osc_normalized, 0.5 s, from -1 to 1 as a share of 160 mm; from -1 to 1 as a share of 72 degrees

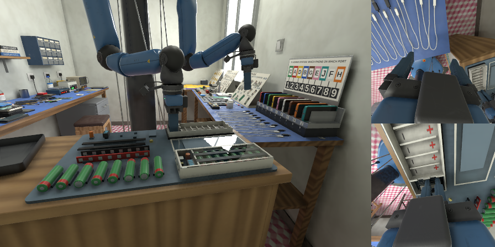R 444 -60 892, 0 0 -100, 95 -32 -1, 13. L 380 360 1007, 13 6 -99, 65 -76 4, 94. Base. Camera 926 -296 1102, -81 48 -33, 51 86 1

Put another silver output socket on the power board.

[0.043, -0.015, -0.007, 0.000, 0.000, 0.000, 1.00, 0.000, 0.000, 0.000, 0.000, 0.000, 0.000, -1.00, 0.000, 0.000, 0.000]
